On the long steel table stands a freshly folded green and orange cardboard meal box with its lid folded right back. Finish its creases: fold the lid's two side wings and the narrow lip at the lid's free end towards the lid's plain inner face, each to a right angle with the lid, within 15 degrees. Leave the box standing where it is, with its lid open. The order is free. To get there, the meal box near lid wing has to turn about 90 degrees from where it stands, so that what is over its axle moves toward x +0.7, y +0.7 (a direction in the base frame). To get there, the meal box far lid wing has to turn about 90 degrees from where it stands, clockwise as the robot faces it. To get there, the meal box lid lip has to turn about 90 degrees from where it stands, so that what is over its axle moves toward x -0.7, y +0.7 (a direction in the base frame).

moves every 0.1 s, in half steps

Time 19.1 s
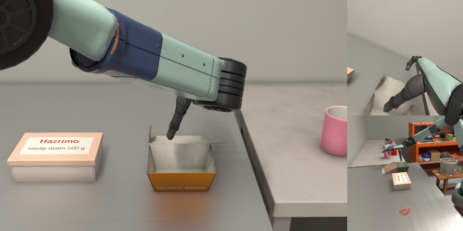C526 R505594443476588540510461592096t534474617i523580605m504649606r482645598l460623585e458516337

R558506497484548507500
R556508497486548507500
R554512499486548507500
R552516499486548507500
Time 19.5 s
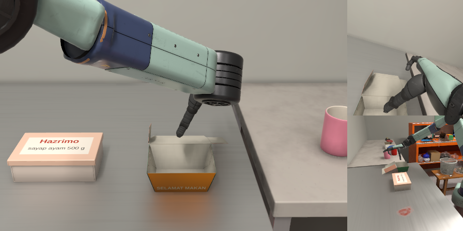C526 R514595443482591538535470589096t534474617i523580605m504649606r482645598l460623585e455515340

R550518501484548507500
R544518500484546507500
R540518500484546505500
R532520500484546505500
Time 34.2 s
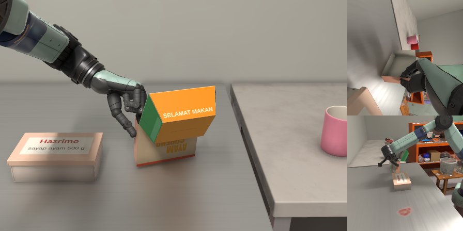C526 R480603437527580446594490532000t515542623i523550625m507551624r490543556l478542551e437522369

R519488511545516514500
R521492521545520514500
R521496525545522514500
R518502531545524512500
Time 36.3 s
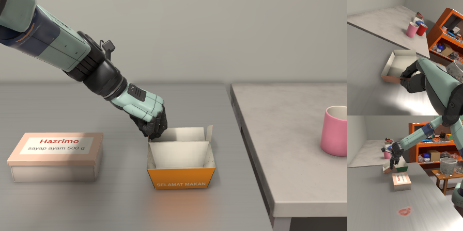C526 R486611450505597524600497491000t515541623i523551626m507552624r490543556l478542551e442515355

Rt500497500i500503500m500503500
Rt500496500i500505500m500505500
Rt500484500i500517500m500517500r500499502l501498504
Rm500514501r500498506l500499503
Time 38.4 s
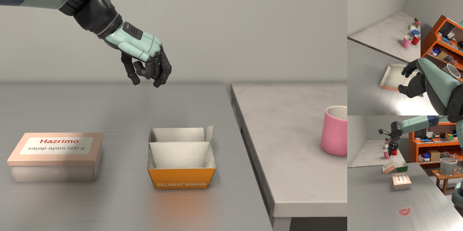C526 R485578450506597523600497491029t515525625i523569626m507569625r490540566l479540559e437509347

R500466498
hold
hold
hold
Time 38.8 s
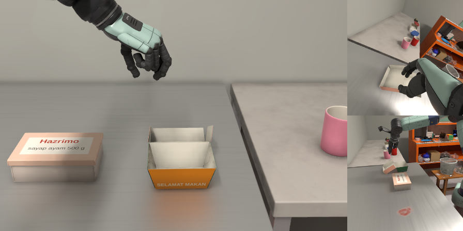C526 R485575450505597523600497491029t515525625i523569626m507569625r490540566l479540559e436508346

hold
hold
hold
hold
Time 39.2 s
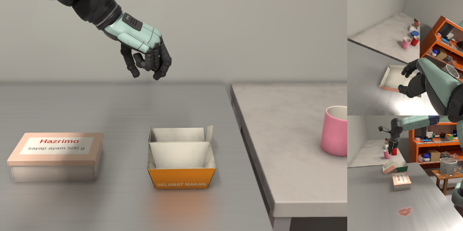C526 R485575450505597523600497491029t515525625i523569626m507569625r490540566l479540559e436508346

hold
hold
hold
hold
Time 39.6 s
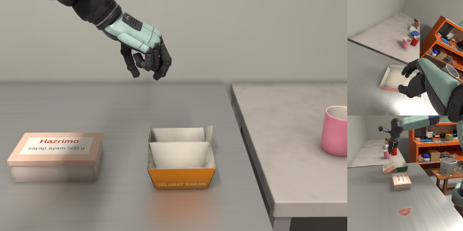C526 R485575450505597523600497491029t515525625i523569626m507569625r490540566l479540559e436508346

done
